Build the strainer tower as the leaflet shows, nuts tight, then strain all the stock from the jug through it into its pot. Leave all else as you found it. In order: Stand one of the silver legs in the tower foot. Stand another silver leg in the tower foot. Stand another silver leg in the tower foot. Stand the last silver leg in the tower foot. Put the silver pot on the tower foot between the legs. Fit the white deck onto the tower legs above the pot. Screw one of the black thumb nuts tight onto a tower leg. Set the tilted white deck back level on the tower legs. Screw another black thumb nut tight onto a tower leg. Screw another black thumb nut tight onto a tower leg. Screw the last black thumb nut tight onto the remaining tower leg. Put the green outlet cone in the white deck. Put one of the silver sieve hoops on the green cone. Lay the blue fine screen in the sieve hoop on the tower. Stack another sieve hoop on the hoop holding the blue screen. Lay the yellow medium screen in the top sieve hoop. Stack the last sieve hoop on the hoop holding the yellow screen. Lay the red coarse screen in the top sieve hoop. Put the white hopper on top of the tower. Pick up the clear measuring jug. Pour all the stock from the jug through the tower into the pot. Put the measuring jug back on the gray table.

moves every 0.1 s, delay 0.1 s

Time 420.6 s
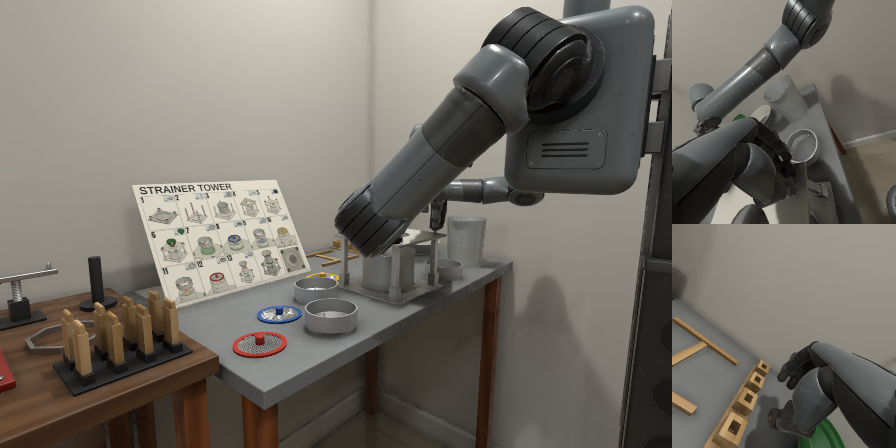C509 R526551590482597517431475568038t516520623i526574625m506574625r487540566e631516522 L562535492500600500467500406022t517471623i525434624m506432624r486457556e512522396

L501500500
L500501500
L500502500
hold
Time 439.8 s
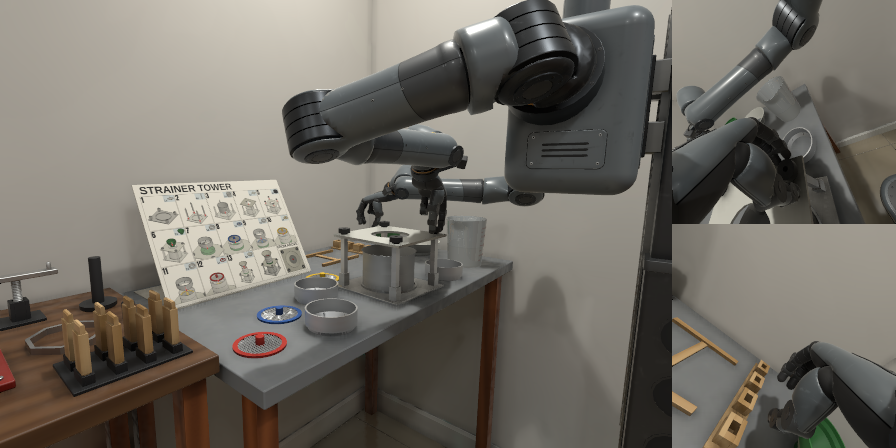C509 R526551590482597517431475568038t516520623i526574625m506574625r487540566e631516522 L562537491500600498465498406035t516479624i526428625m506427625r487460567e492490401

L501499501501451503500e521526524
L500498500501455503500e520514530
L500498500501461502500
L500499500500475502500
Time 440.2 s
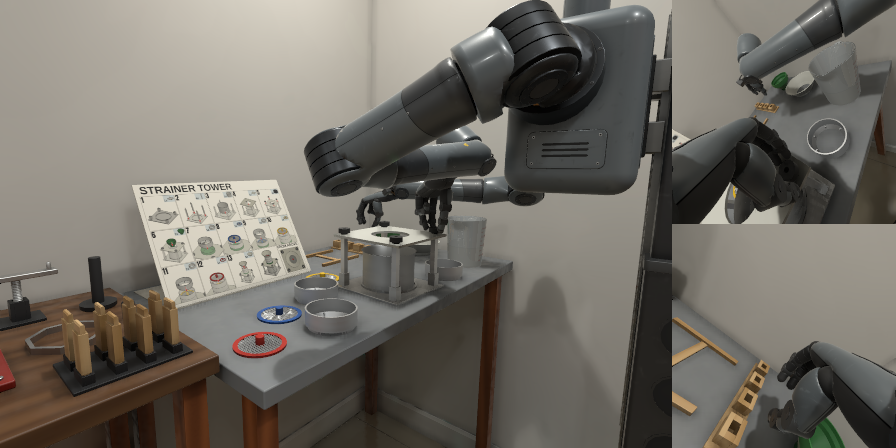C509 R526551590482597517431475568038t516520623i526574625m506574625r487540566e631516522 L562536491501600499535499406035t516479624i526428625m506427625r487460567e501501409

L500499500500490502500
L499499500500498501500
hold
L500501500t500497500i500503500m500502500
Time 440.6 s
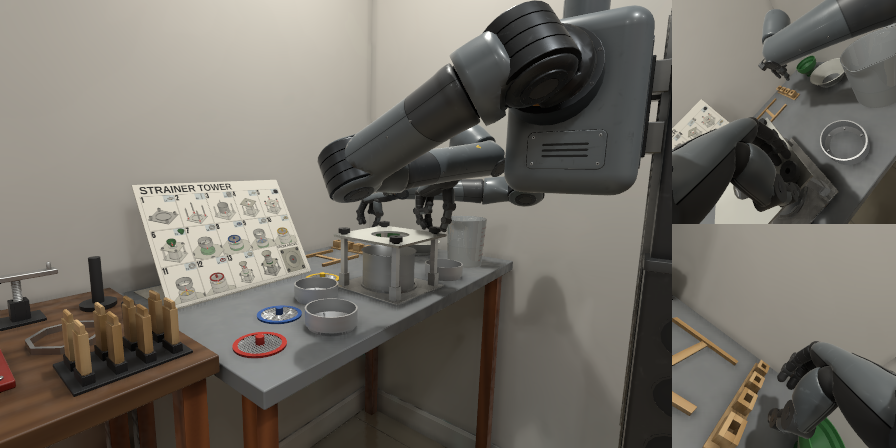C509 R526551590482597517431475568038t516520623i526574625m506574625r487540566e631516522 L562536491500600500556500417035t516479624i526428625m506427625r487460567e505503414

L500502500t500494500i499507500m500505500
L500503500500501501500t500493500m500505500
L499503500500502501500t500494500i500505500m500505500
L499502500500503500500t501497499i500503499m500501500
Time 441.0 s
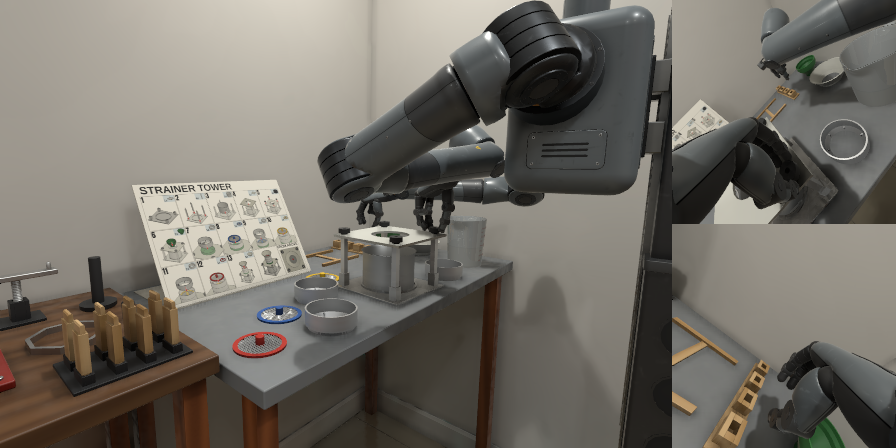C509 R526551590482597517431475568038t516520623i526574625m506574625r487540566e631516522 L562537491500600500555500417027t516475624i525432625m506431625r487460567e505503414

L500502500499514499500t501490497i500506498m500503498r500500498
L500502500499528499500t502484495i499509497m500505497r500500497
L499502499499539499500t502483495i499510497m500506497
L499502499499545498500t502483495r500500497
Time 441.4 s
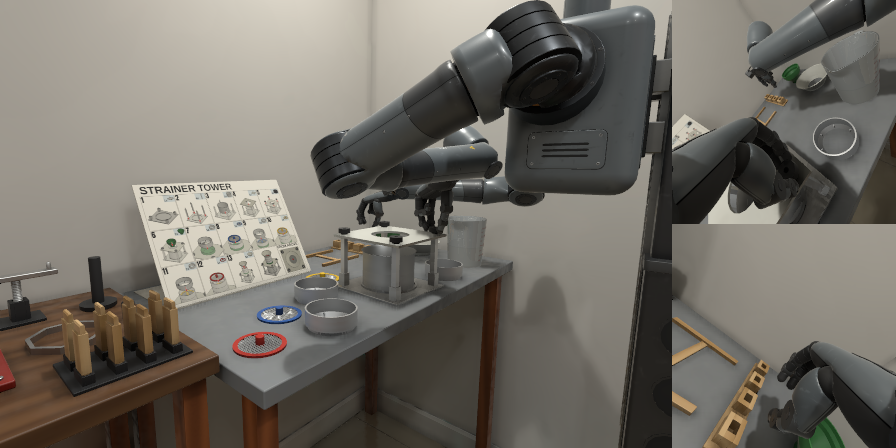C509 R526551590482597517431475568038t516520623i526574625m506574625r487540566e631516522 L562537491500600499535500406023t517473623i525433625m506435623r487460565e501501409

L499502499499549498500i499512497m500505499r500500497
L499502500499549498500r500500497
L499502500499549498500r500500497
L499502499499549498500
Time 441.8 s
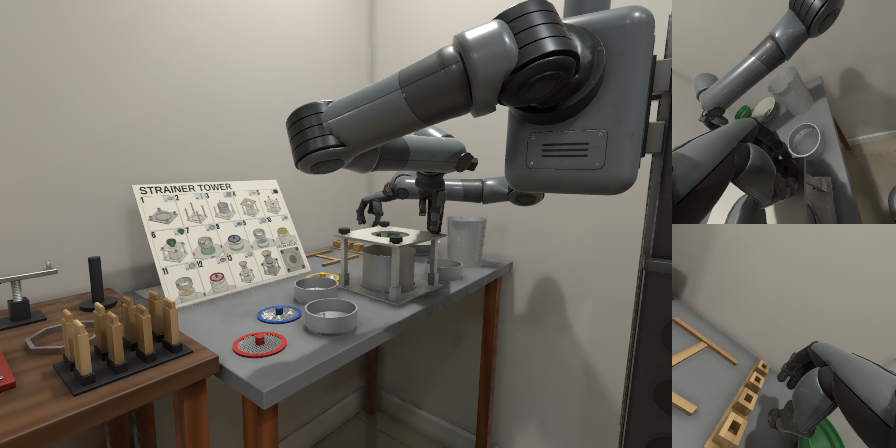C509 R526551590482597518431475568038t516520623i526574625m506574625r487540566e631516522 L562537491499600500465499406022t517472623i525433625m506436623r487460562e492490401

L499502499499549499500r500499497
L499502499499549499500
L500502499499550498500
L500501499499550498500r500499498
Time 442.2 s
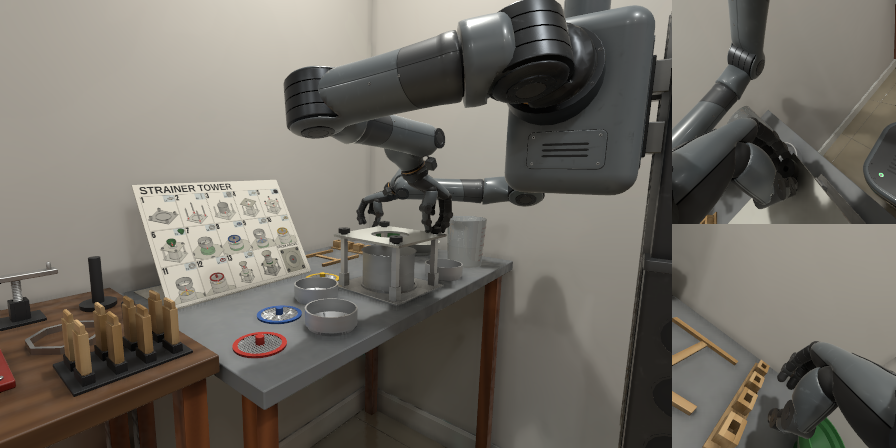C509 R526551590482597518431475568038t516520623i526574625m506574625r487540566e631516522 L562538491498600501412499453021t517471623i525432625m506435623r487459558e491478407

L500501499499550499500
L500501499499551499500
L499501499499550499500
L499500499500549499500
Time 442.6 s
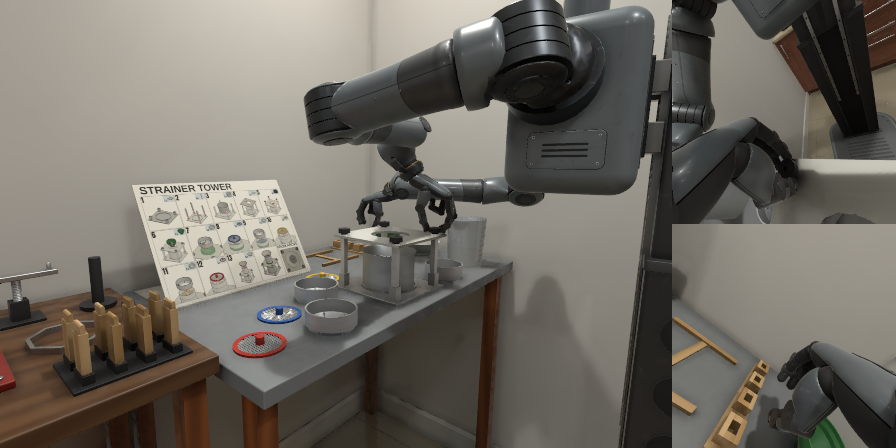C509 R526551590482597517431475568038t516520623i526574625m506574625r487540566e631516522 L562538491500600502403499525021t516471623i525432625m506435623r487458556e500481421

L499500499500545499500
L498501499499539500500t502486496r500499500
L498501499499525500500t502489498i499510498m500503499
L498500499500510500500t503487497i499511497m500504498
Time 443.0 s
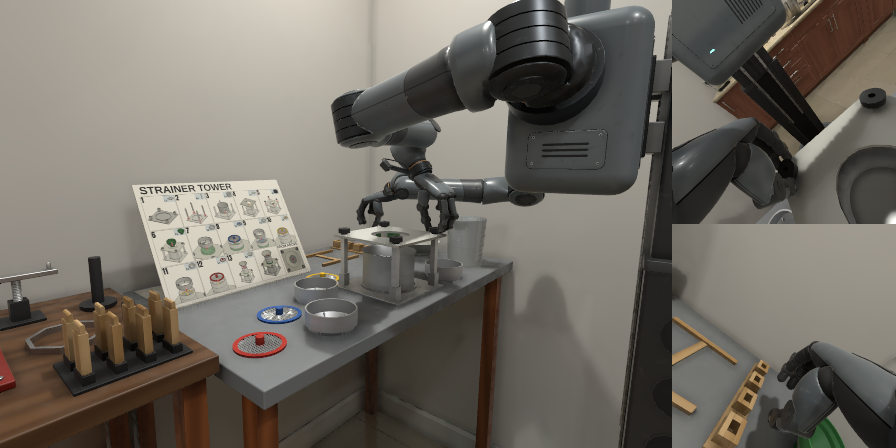C509 R526551590482597517431475568038t516520623i526574625m506574625r487540566e631516522 L562539491502600502440500580022t516472623i525433625m506435624r486458556e511481434

Lt503485496i499512497m500505498
Lt503483496
Lt503486496i499510497e499496500
L499500499500500502500t501494499i500504499m500502499
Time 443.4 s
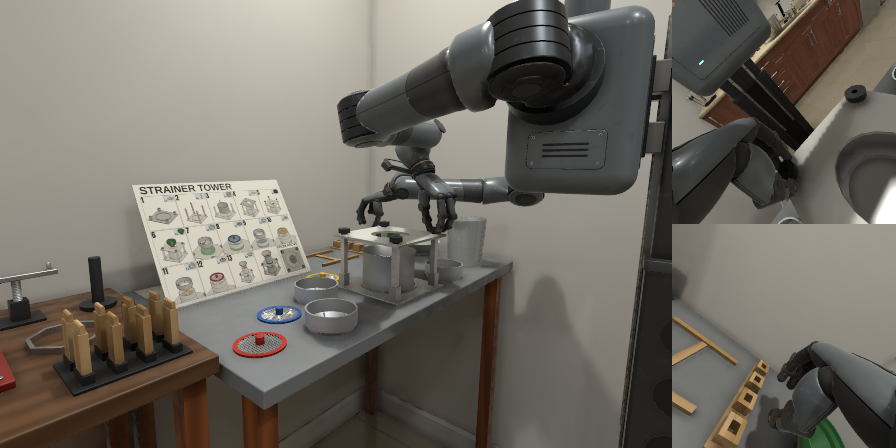C509 R526551590482597517431475568038t516520623i526574625m506574625r487540566e631516522 L562539491503600502447500585022t515472623i525433625m506435623r486457556e512481435

L498500499499500502500t500501500i500499500m500499500e501491503
L498499498499500502500t500501500i500499500e501489504
L499499498499500502500t501502500i500498500m500498500e501490503
L499499498499488502500t501502500i500498500m500498500e494494496
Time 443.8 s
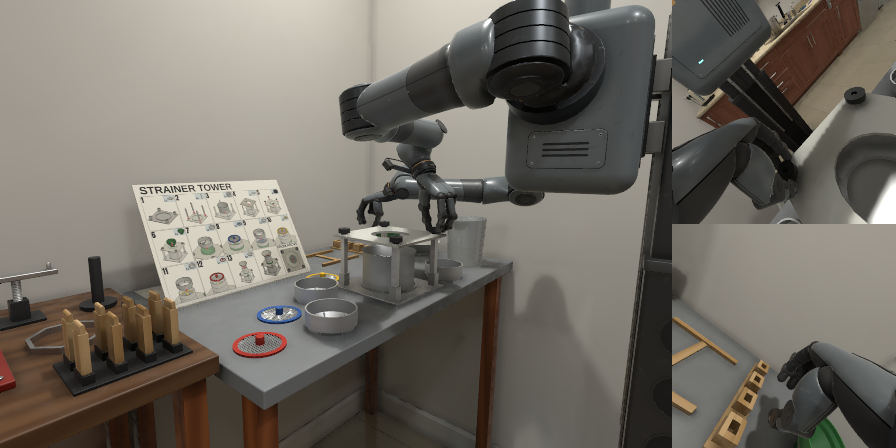C509 R526551590482597517431475568038t516520623i526574625m506574625r487540566e631516522 L562538491500600501448500586025t515474623i525432625m506434624r486457556e513477437

L499499499500472501500t501504500i500495500m500496500
L500500499501461500500t501504500m500494500r500501504
L500500499501454500500t501503500r500501505
L500500499500451501500m500498501r500501505
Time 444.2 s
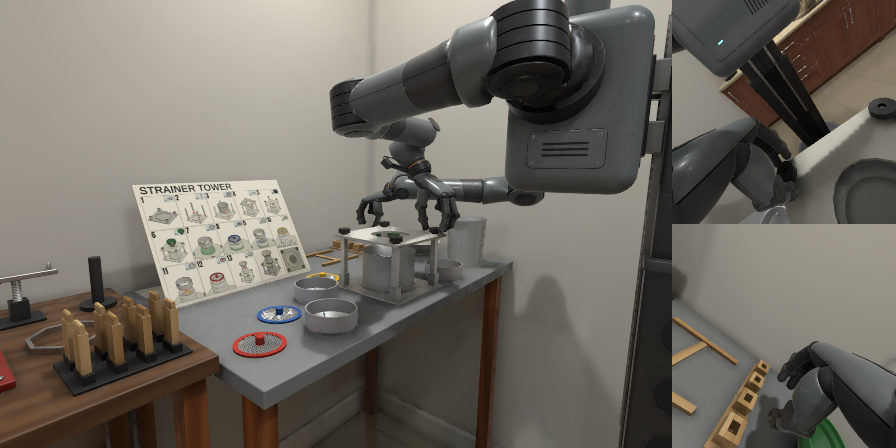C509 R526551590482597517431475568038t516520623i526574625m506574625r487540566e631516522 L562538491499600500422499563033t516478623i526428625m506429624r486457557e507477431

L500500499500450501500r500501505
L501500500501451501500r500501505
L500500500501451500500r500501504
L500500500501452500500
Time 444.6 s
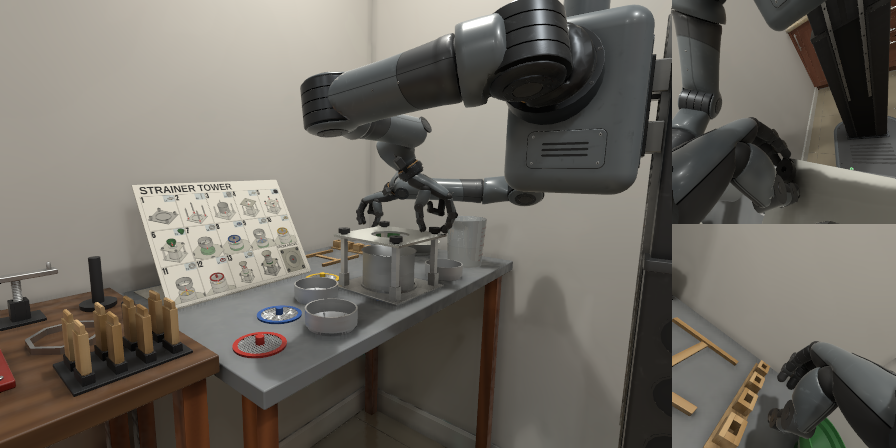C509 R526551590482597517431475568038t516520623i526574625m506574625r487540566e631516522 L562538491498600499400498494036t516479623i526427625m506427625r487459564e496476416

L500501499501455501500e488495473
L501500499501457501500
L501499500502458501500e496518481
L501499500502457501500
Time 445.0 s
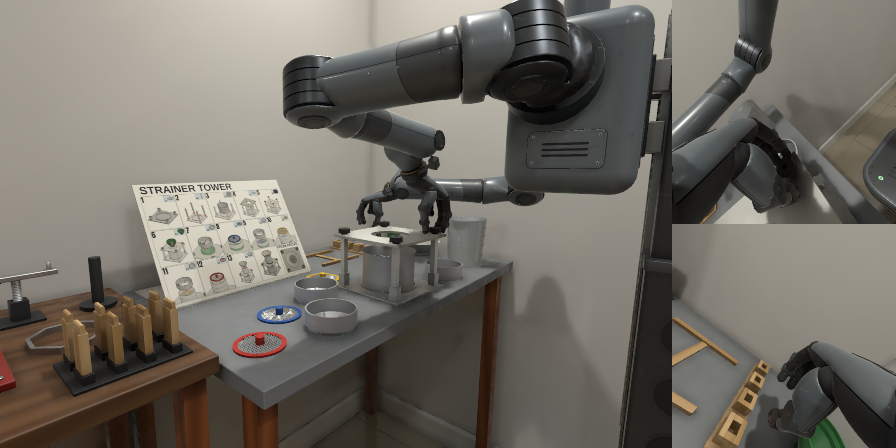C509 R526551590482597517431475568038t516520623i526574625m506574625r487540566e631516522 L561538491499600498426498432036t516479623i526427625m506427625r487459566e490474405

L501500500501454501500
L501499500501452501500
L501499501502452502500
L501499501502453502500
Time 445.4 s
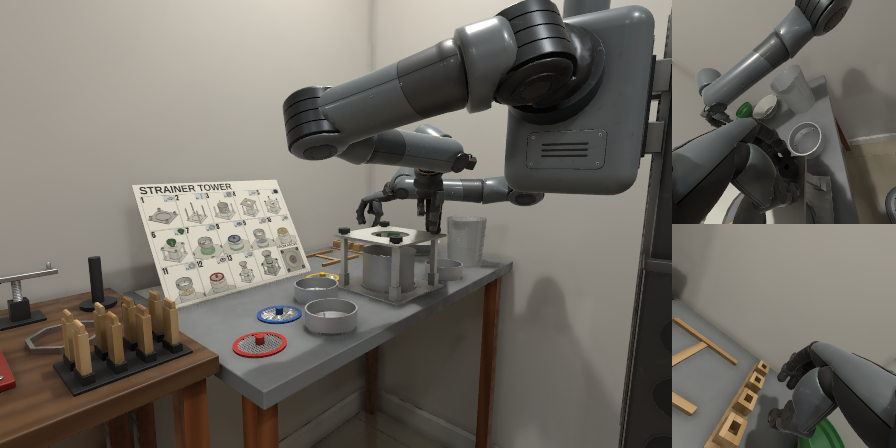C509 R526551590482597517431475568038t516520623i526574625m506574625r487540566e631516522 L561537491501600498486499401036t516479623i526427625m506427625r487459566e492488402

L501498500501457502500
L501498500500466502500
L501499500500482502500
L500500500500495501500
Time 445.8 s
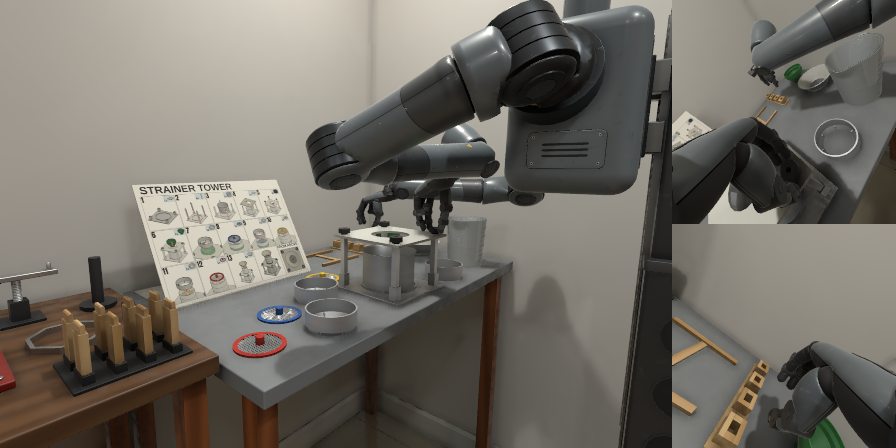C509 R526551590482597517431475568038t516520623i526574625m506574625r487540566e631516522 L562537491502600500547499412036t516479623i526427625m506427625r487459566e501499412

hold
hold
Lt500496500i500505500m500504500
L502500500500501501500t500495500i499506500m500505500
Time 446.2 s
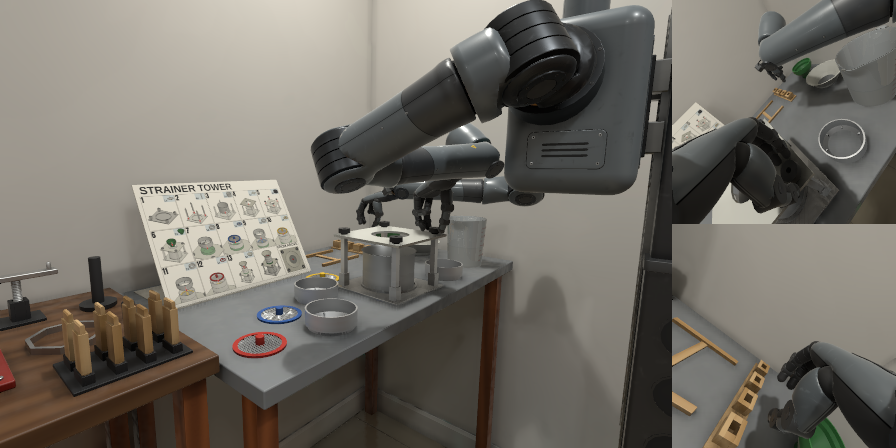C509 R526551590482597517431475568038t516520623i526574625m506574625r487540566e631516522 L562537491501600500551499414036t516479623i526427625m506427625r487459566e502499413

L503501500500501502500i499507500m500505500
L502501500500502501500t500496500i500505500m500505500
L501501500500507500500t501501500i500502499m500501500
L500501499499520499500t501494499i500505499m500503499r500500499
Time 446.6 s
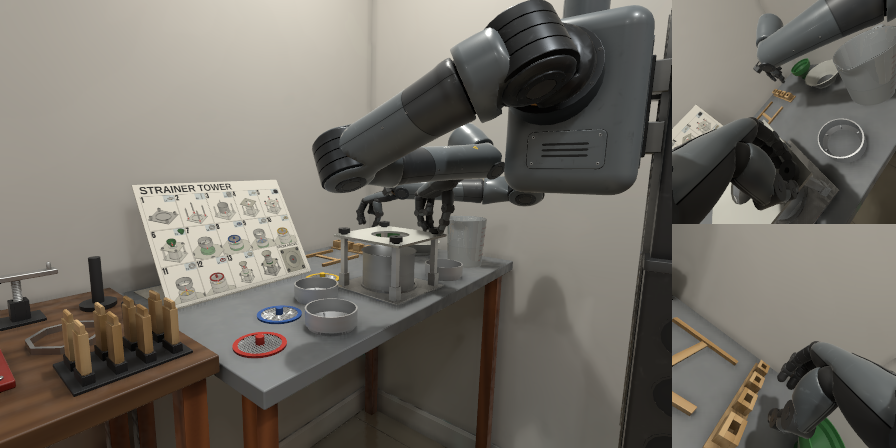C509 R526551590482597517431475568038t516520623i526574625m506574625r487540566e631516522 L562537491499600500550500413026t516475623i525433625m506433625r487459566e502499413

L500501499499532499500t502487497i499508498m500505498r500500497
L500501500499542499500t501482495i499510497m500507497
L500502499499547498500i499510497r500500497
L499501499499549498500t501483496i499512497m500507498r500500497
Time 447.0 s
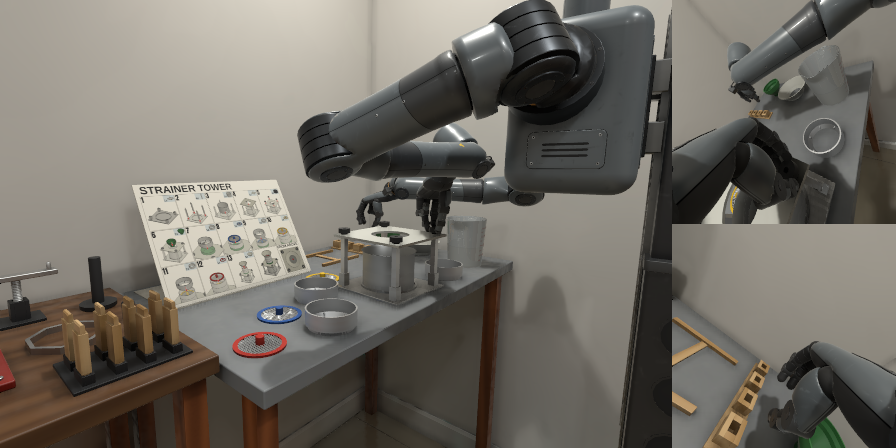C509 R526551590482597517431475568038t516520623i526574625m506574625r487540566e631516522 L562537491499600500508500400022t517473623i525433625m506436624r487459564e496493406

L499501500499549498500
L499502500499549498500r500500497
L499501499499549498500
L499501499499549498500t501485496i499511497m500506498r500499497
